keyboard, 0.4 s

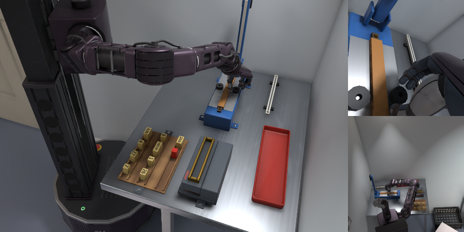R 212 694 880, 0 100 0, 85 0 53, 31, tips 13 18 104, 20 61 106, 5 61 105, -8 34 56, -17 33 50. Base. Camera 778, 0 68 73, 100 0 0

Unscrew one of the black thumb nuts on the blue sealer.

> d1 f3 x25 thumb 1 8 -2 index 0 -6 -2 middle 0 -3 0 ring 1 0 -1 little 0 0 -1
